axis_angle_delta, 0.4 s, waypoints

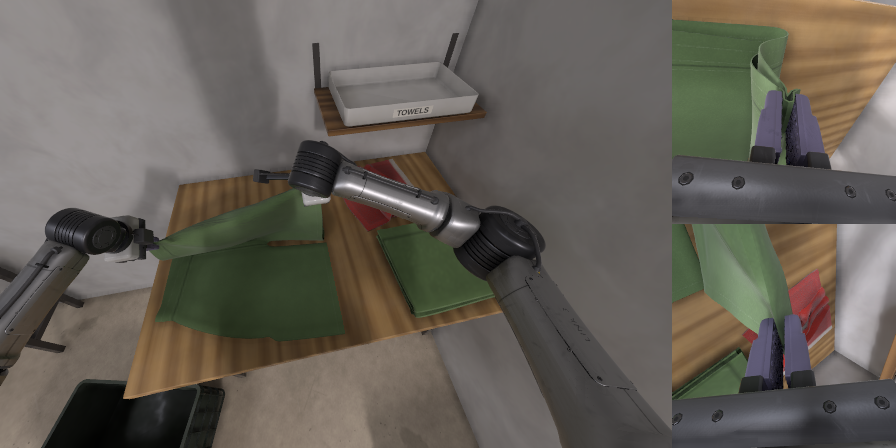R 646 -37 269, 62 1 -79, 79 0 62, 7. L 648 392 145, 43 0 -90, 90 1 43, 9. Base. Camera 233 -14 664, 59 -11 -80, -19 -98 0

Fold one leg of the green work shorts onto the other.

right position: 0.0 0.0 0.0; gripper: 0.7
left position: 0.0 0.0 0.0; gripper: 0.5
base: 0.0 0.0 0.0
